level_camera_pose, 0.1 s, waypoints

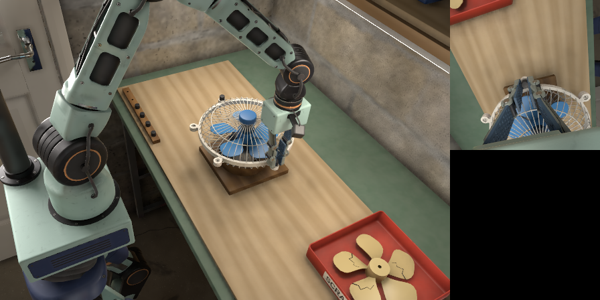R 169 746 732, 0 100 0, -88 0 -47, 14. Base. Camera 913, 4 70 71, 100 -5 0
R542687433500600500412500453014 B500500500

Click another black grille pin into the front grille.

R542686433500600501412500453030 B500501500
